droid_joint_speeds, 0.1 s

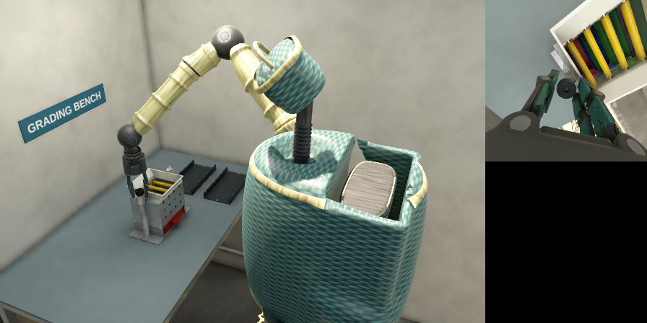R joints 133 21 33 107 128 50 99, 715 -106 232, 0 0 -100, -74 -67 0, 37. Torso joints 701. Base. Camera -201 869 1084, 38 -78 -50, -90 -43 -1

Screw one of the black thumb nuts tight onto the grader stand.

[-0.22, 0.25, 0.36, 0.01, -0.41, 0.29, -1.86, 0.67, 0.000, 0.000, 0.000, 0.00]
